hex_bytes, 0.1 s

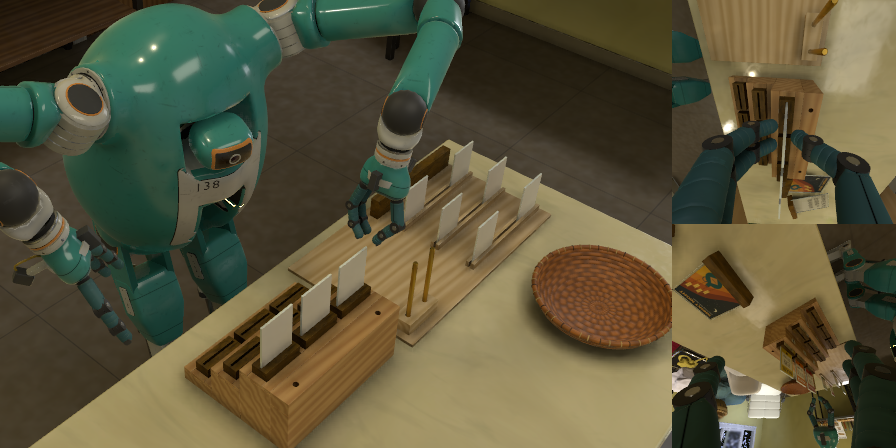R -272 931 930, 46 88 14, -31 1 95, 126, tips 0 -75 146, 12 74 147, -12 74 147. L 111 1007 1188, -16 98 -13, 77 4 -64, 14, tips 0 16 145, 12 -15 146, -12 -15 146. Base. Camera 2025, 3 64 77, 100 -5 0

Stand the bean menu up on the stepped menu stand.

8008008008008008000008008008008008008008008008009157EB8127DE815804E43800800800800800800800800800800800800
